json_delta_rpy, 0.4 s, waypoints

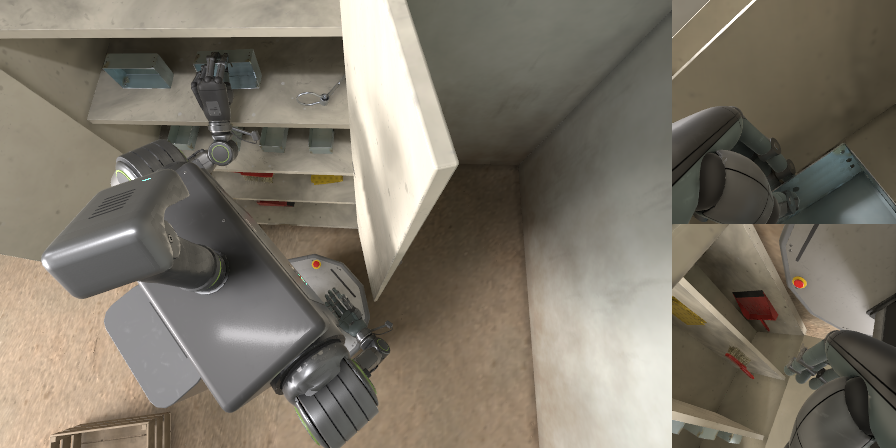R 169 -69 654, 11 91 39, -11 40 -91, 114, tips 18 -12 147, 25 124 148, 4 125 149, -15 125 145, -33 122 123. L 351 561 1226, 67 74 -1, -1 0 -100, 0, tips 17 -49 147, 28 -64 149, 7 -64 148, -12 -51 67, -26 -50 60. Camera 182 -205 1994, 12 25 -96, 75 -65 -8

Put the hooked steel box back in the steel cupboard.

{"right": {"position": {"x": 0.0, "y": -0.1, "z": 0.0}, "rotation": {"roll": 0.1, "pitch": 0.0, "yaw": 0.0}, "thumb": {"thumb_x": -0.3, "thumb_y": 0.1, "thumb_z": 0.2}, "index": {"index_x": -0.1, "index_y": 0.0, "index_z": 0.3}, "middle": {"middle_x": 0.1, "middle_y": 0.2, "middle_z": 0.0}, "ring": {"ring_x": 0.1, "ring_y": 0.2, "ring_z": 0.0}, "little": {"little_x": -0.2, "little_y": 1.6, "little_z": -0.5}}, "left": {"position": {"x": 27.0, "y": 23.1, "z": -6.5}, "rotation": {"roll": -2.9, "pitch": 2.8, "yaw": 1.9}, "thumb": {"thumb_x": 2.0, "thumb_y": -20.8, "thumb_z": -8.7}, "index": {"index_x": -2.1, "index_y": 10.3, "index_z": -4.0}, "middle": {"middle_x": -0.5, "middle_y": 9.4, "middle_z": -4.6}, "ring": {"ring_x": -0.1, "ring_y": -0.3, "ring_z": -0.1}, "little": {"little_x": 0.5, "little_y": 0.0, "little_z": -0.1}}}
